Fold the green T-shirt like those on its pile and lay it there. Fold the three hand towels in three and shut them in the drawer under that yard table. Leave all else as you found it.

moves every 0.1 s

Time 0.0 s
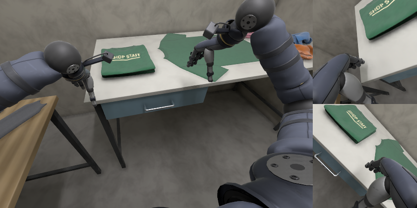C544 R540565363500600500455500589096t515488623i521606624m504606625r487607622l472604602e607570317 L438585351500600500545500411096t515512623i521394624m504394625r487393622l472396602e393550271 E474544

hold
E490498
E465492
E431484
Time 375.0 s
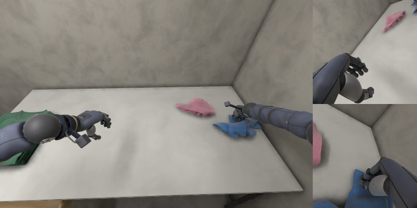C545 R622665386502600504547496588000t514548623i523550626m503545624r487547622l473549609e611573296 L447615327506599512459513410039t515480624i521426625m504426625r487425622l472422609e367572254 E500545

R500500500
hold
R500500500
hold
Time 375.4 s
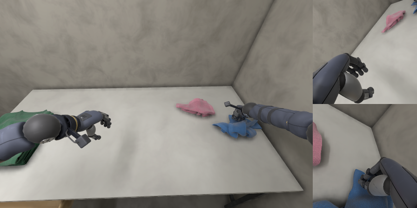C545 R622666386502600504547496588000t514548623i523550626m503545624r487547622l473549609e610573296 L447615327505599512459513410039t515480624i521426625m504426625r487425622l472422609e367572254 E500545

hold
hold
hold
R501500500500497500500t505524487i496483492
R502499501499495500500t503511494i498493497m501502500r499508501l498507501
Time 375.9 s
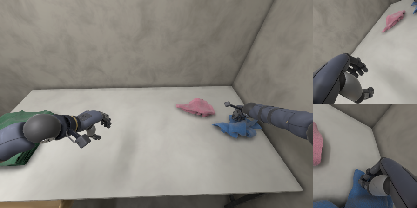C545 R622665386502600504545496589000t514548623i523550626m503545624r487547622l473549609e611573296 L447615327506599512459513410039t515480624i521426625m504426625r487425622l472422609e367572254 E500545

R502498501499494500500t502485501i500512501m500520502r499524502l497522502
R502498501500494500500t502471502i500528500m501534501r499529501l498531500
R503498501500495500500t501467502i500528500m500529501r500525499l501525499
R502498501499495501500t500475501i498520499m501518499r502512498
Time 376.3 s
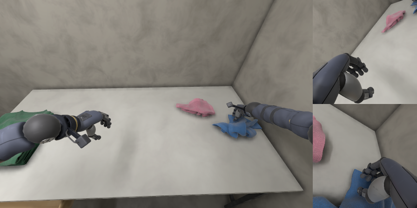C545 R623665387502600503538497593034t516525625i523573626m503574626r486575623l470577610e611573296 L447615327506599512459513410039t515480624i521426625m504426625r487425622l472422609e367572254 E500545

R502498501499494501500i498508499m501508499r502507498l502506499
R502498501500494500500r501503499
R502498501500494500500m500502500
R502497501500494500500
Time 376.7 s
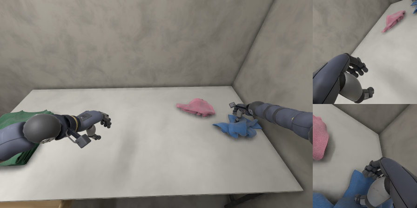C545 R624664387501600502529498596054t515512624i521581625m504581625r488582621l472583609e612574295 L447615327506599512459513410039t515480624i521426625m504426625r487425622l472422609e367572254 E500545

R502497501500494500500
R502499501499495500500
R501500500499497501500
hold
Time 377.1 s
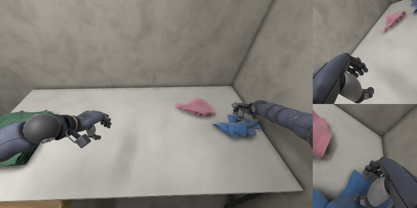C545 R625663387500600501522499597054t515512624i521581625m504582625r488582621l472583609e612575294 L447615327506599512459513410039t515480624i521426625m504426625r487425622l472422609e367572254 E500545

hold
hold
hold
R499500500500502499500t500499500i500502500m500501500r500502500l500502500
R499500499500505499500
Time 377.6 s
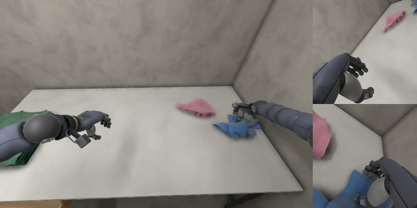C545 R625663387501600501523499597055t515512624i521581625m504582625r488582621l472584609e612575294 L447615327505599512459513410039t515480624i521426625m504426625r487425622l472422609e367572254 E500545

R498500499501508500500r500501500e499490505
R498501498500510500500
R497501498500512500500
R498502498500513500500
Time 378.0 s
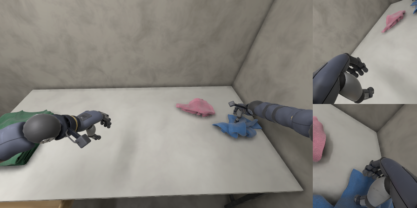C545 R624663386501600502537498593056t515511624i521583625m504582625r488583621l472585609e611571296 L447615327506599512459513410039t515480624i521426625m504426625r487425622l472422609e367572254 E500545

R499502498501513500500
R499503498501513499500
R499505499500511499500
R498507499500508500500
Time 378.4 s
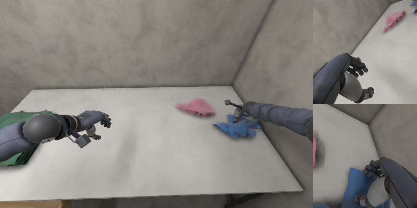C545 R623665386502600502554497584056t515511624i521583625m504582625r488583621l472585609e609571298 L447615327505599512459513410039t515480624i521426625m504426625r487425622l472422609e367572254 E500545

R499506499500505500500
R500504500500503500500
R500502500
hold
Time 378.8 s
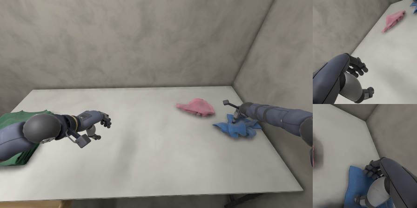C545 R623667385502600502558497581056t515511624i521583625m504582625r488583621l472585609e608573299 L447615327506599512459513410039t515480624i521426625m504426625r487425622l472422609e367572254 E500545

Rt500499500
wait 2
R500504500
R500507500500501501500t499499500
R500509500
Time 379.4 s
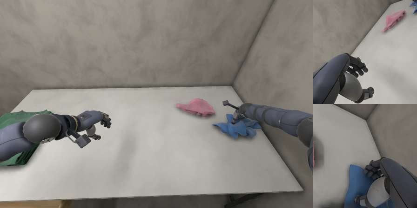C545 R623669386501600502559498581057t515511624i521583625m504582625r488583621l472585609e607574299 L447615327506599512459513410039t515480624i521426625m504426625r487425622l472422609e367572254 E500545

R501509500
R500507500
hold
hold
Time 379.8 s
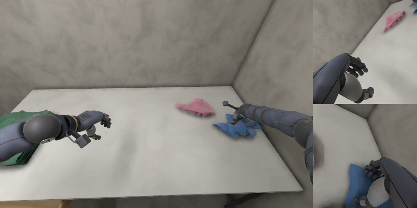C545 R623669386501600502559498581057t514511624i521583625m504583625r488583621l472585609e606576300 L447615327506599512459514410039t515480624i521426625m504426625r487425622l472422609e367572255 E500545

R501505500t501499500
hold
Ri500499500
Rt501500500
R500505499m500501501
hold
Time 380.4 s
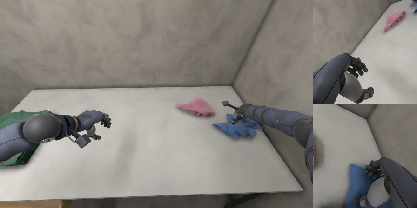C545 R623669386501600502559498581057t515510624i521583625m504583625r488583621l472585609e606576299 L447615327506599512459513410039t515480624i521426625m504426625r487425622l472422609e367572254 E500545

Rt501500501
hold
hold
Rt500505500i500495500m500495500r500495500l500496500
Rt500504500
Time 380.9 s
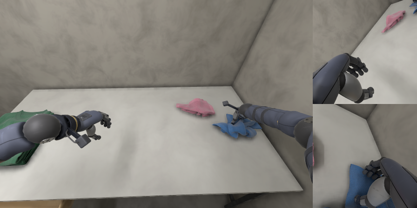C545 R623669386501600502559498581054t515511625i521580625m504581626r488581621l472583609e606576299 L447615327506599512459514410039t515480624i521426625m504426625r487425622l472422609e367572254 E500545

Ri500495500m500494500r500495500l500496500
R501505500t500504500i500495500m500494500r500495500l500496500
Rt500505500i500495500m500494500r500495500l500496500
Ri500495500m500494500r500495500l500496500
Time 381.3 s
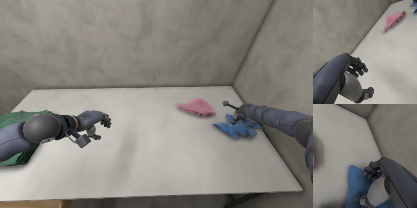C545 R623669386501600502559498581046t515513625i521575625m504574626r488575621l472578609e606576299 L447615327506599512459514410039t515480624i521426625m504426625r487425622l472422609e367572254 E500545

Rt500505500i500495500m500494500r500495500l500496500
Rt500505500i500495500m500494500r500495500l500496500
Rt500506500i500495500m500494500r500495500l500495500
Ri500495500m500494500r500495500l500495500
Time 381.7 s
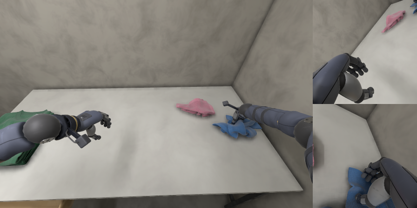C545 R623669386501600502559498581038t514515625i521569625m504567626r488569621l472573609e606576299 L447615327506599512459514410039t515480624i521426625m504426625r487425622l472422609e367572254 E500545

Rt501506500i500495500m500494500r500495500l500495500
Rt501507500i500495500m500494500r500495500l500495500
Rt501507500i500495500m500494500r500495500l500495500
Rt500507500i500495500m500494500r500495500l501494500
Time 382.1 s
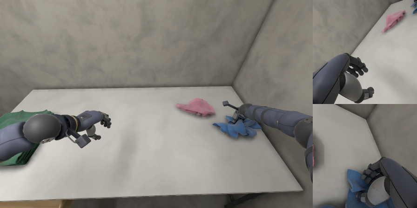C545 R623669386501600502559498581027t515520625i521563626m504560626r488562621l472566609e606576299 L447615327506599512459514410039t515480624i521426625m504426625r487425622l472422609e367572255 E500545

Rt500508500i500495500m500494500r500495500l501494500
Rt500508500i500494500m500494500r500495500l500494500
R500504500t500508500i500494500m500494500r500495500l500494500
Rt500509500i500494500m500494500r500495500l500494500
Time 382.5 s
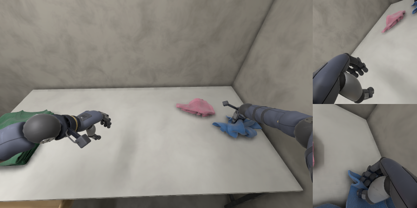C545 R623669386501600502559498581013t514526625i521556626m504553626r488556622l472559610e606575299 L447615327506599512459514410039t515480624i521426625m504426625r487425622l472422609e367572254 E500545

R501505500t501509500i500494500m500494500r500495500l500494500
Rt501509499i500494499m500495499r500495500l500494500
Rt501508499i500493499m500496499r500495500l500494500
Rt501512497r500494500l501495500
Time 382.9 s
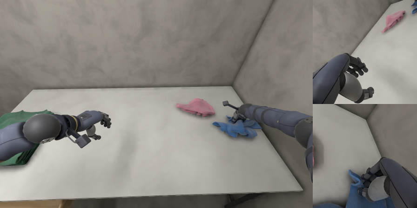C545 R623669386501600502559498581005t514530626i521551626m504549626r487550622l472551610e606576299 L447615327506599512459514410039t515480624i521426625m504426625r487425622l472422609e367572255 E500545

Rt502523493i499490496m501494497r500496500
Rt504534486i498484493m501491495
Rt505536484i498482492m501490495
hold
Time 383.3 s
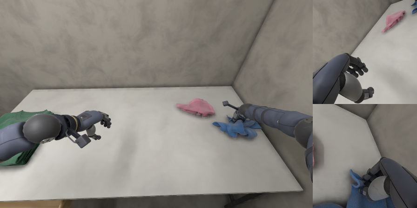C545 R623669386501600502559498581001t513533625i519550625m503547625r487547622l473549610e606576299 L447615327506599512459514410039t515480624i521426625m504426625r487425622l472422609e367572254 E500545

Rt505535484
hold
Rt506536484i500482491
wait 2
Ri499482492
R500506500
R500505500
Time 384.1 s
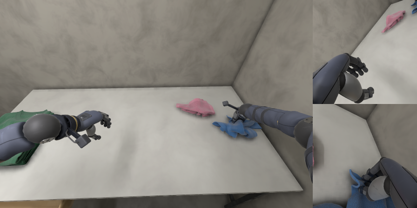C545 R623669386501600502559497581000t514533625i520550625m502547626r487547622l473549610e606576299 L447615327506599512459514410039t515480624i521426625m504426625r487425622l472422609e367572254 E500545

hold
Ri499482491
hold
hold
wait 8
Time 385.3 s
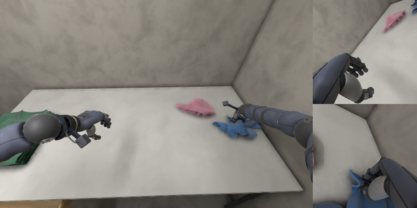C545 R623669386501600502559497581000t514534625i521550625m502547626r487547622l473549610e606576299 L447615327506599512459514410039t515480624i521426625m504426625r487425622l472422609e367572254 E500545

R500498498500499500500
R500491497
R500480497501499499500
R498471495501498499500
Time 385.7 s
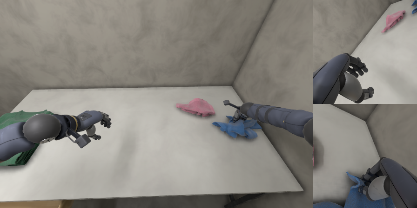C545 R623665384502600503558497581000t514534625i521550626m502548626r487547622l473549610e610571297 L447615327505599512459513410039t515480624i521426625m504426625r487425622l472422609e366572254 E500545

R497465493501498499500
R495462493501498499500e519473486
R494462492501497500500e518472485
R494463491501497500500
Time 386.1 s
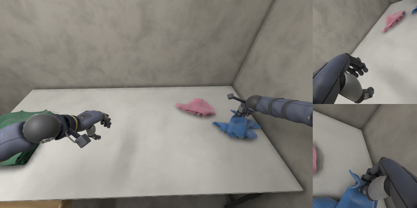C545 R621648382503600505555494583000t514534625i521551626m502548626r487547622l473549610e619559291 L447615327506599512459513410039t515480624i521426625m504426625r487425622l472422609e367572254 E500545

R492464490501497499500
R490464490501497499500
R488465489501497499500
R487465489501497499500
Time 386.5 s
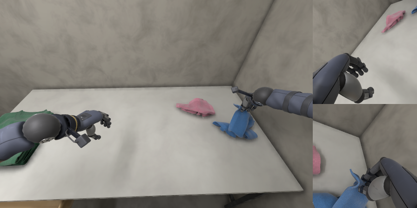C545 R617632377505600507551492586000t514534625i521551626m502548626r487547622l473549610e626552283 L447615327506599512459513410039t515480624i521426625m504426625r487425622l472422609e367572254 E500545

R485466488501497500500e510486483
R484467488501497500500e508485485
R483467488501497499500
R482468488502497499500
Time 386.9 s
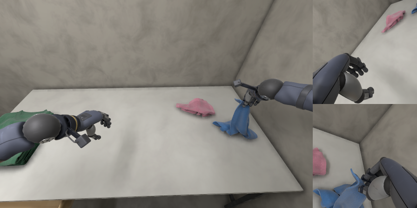C545 R610617372505599510547489588000t514534625i521551626m502548626r487547622l473549610e629547276 L447615327506599512459513410039t515480624i521426625m504426625r487425622l472422609e367572254 E500545

R482468489502497499500
R481468489501497499500
R480468489501497500500
R480469490501497500500
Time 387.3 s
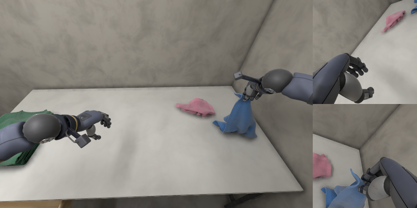C545 R602603367506599513543486589000t514534625i521551626m502548626r487547622l473549610e632544271 L447615327506599512459513410039t515480624i521426625m504426625r487425622l472422609e367572254 E500545

R479469490501497499500e500490497
R477470490501497499500e498488500
R476470490501497500500e498489500
R475471490501497500500e497490502
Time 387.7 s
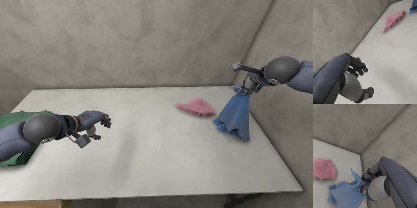C545 R592590362506599515539484591000t514535625i521551626m502548626r487547622l473549610e631540270 L447615327506599512459513410039t515480624i521426625m504426625r487425622l472422609e367572254 E500545

R475472491501498499500e496489504
R474473491501498499500e495489506
R473473491501497500500e493487507
R472474491501497500500e492485508
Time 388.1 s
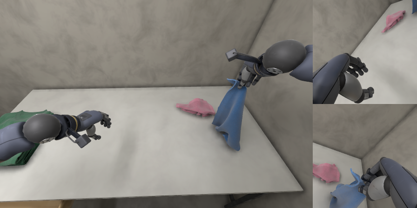C545 R580577358507598517535481592000t514535625i521551626m502548626r487547622l473549610e629534272 L447615327505599512459513410039t515480624i521426625m504426625r487425622l472422609e367572254 E500545

R471475492501498499500e490483510
R470476492502498499500
R469476492502497500500
R469477493501497500500
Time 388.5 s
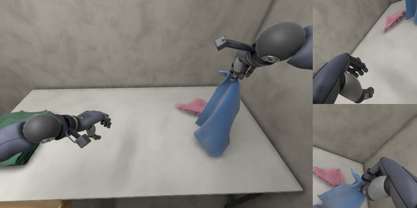C545 R567566354507598520531478592000t514535625i521551626m502548626r487547622l473549610e624527277 L447615327506599512459513410039t515480624i521426625m504426625r487425622l472422609e367572254 E500545

R469479494501497499500
R467480494501497499500e482480513
R466481494501498500500e480479513
R466482494501498500500e479481513
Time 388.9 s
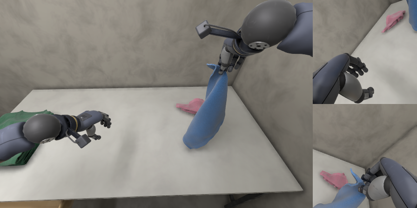C545 R553557352507597522528477593000t515535625i521551626m502548626r487547622l473549610e616519283 L447615327505599512459513410039t515480624i521426625m504426625r487425622l472422609e367572254 E500545

R465483495500497500500e477483513
R465484495500497500500e475483513
R464485495501498500500e474483513
R465486496501498500500e473485512
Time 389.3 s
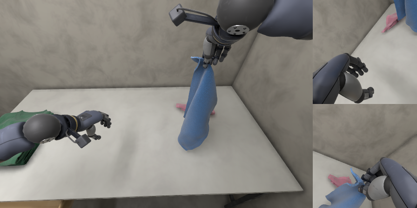C545 R537550349506597523524476594000t515535625i521551626m502548626r487547622l473549610e605511289 L447615327505599512459513410039t515480624i521426625m504426625r487425622l472422609e367572254 E500545

R467489496501498500500e474487511
R470490497501498500500e476489509
R477493498501498500500e481491506
R484495499
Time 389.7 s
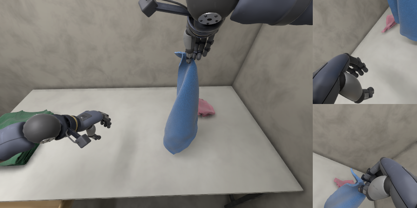C545 R524546348506597525521474594000t515535625i521551626m502548626r487547622l473549610e595506292 L447615327506599512459513410039t515480624i521426625m504426625r487425622l472422609e367572254 E500545

R492497499
Ri498480491
hold
hold
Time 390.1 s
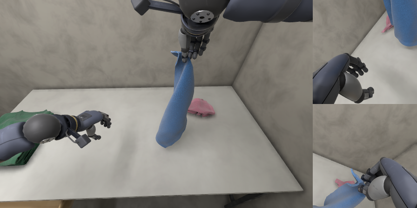C545 R522545348506597525521474594000t515535625i521551626m502548626r487547622l473549610e593505293 L447615327506599512459513410039t515480624i521426625m504426625r487425622l472422609e367572254 E500545

hold
hold
hold
R500500500
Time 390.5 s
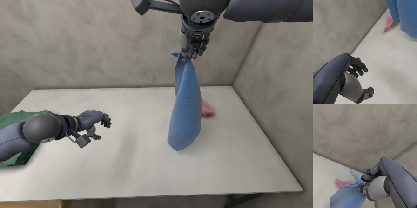C545 R522545348506597525521474594000t515535625i521551626m502548626r487547622l473549610e593505293 L447615327506599512459513410039t515480624i521426625m504426625r487425622l472422609e367572254 E500545

hold
hold
hold
hold
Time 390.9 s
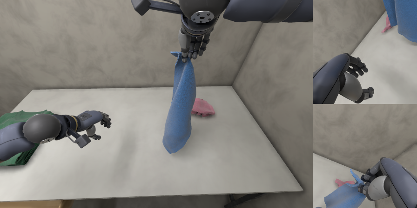C545 R522545348506597525521474594000t515535625i521551626m502548626r487547622l473549610e593505293 L447615327506599512459513410039t515480624i521426625m504426625r487425622l472422609e367572254 E500545

hold
hold
hold
hold
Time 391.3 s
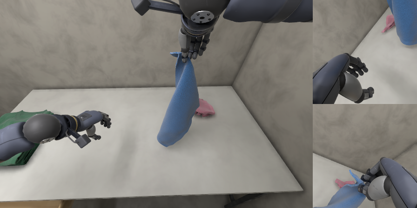C545 R522545348506597525521474594000t515535625i521551626m502548626r487547622l473549610e593505293 L447615327506599512459513410039t515480624i521426625m504426625r487425622l472422609e367572254 E500545

hold
hold
hold
hold
